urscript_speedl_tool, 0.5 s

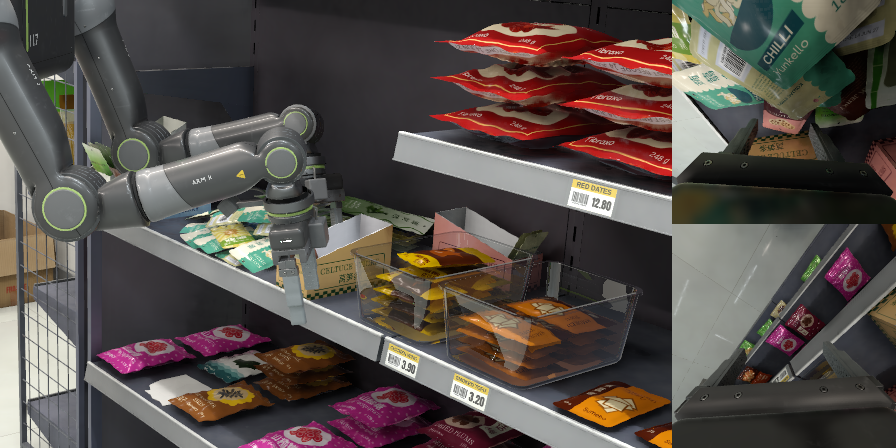R -18 494 1493, 19 98 8, 12 -11 99, 110. L -8 514 1828, 17 95 -27, 92 -5 40, 73. Camera 1287, 1 25 97, 100 -5 0

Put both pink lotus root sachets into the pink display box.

speedl(in_tool([0.000, 0.000, 0.000, 0.00, 0.00, 0.00]), a=5) # right
rq_move(0) # right
speedl(in_tool([0.011, -0.001, 0.033, 0.00, 0.00, 0.00]), a=5) # left
rq_move(86) # left
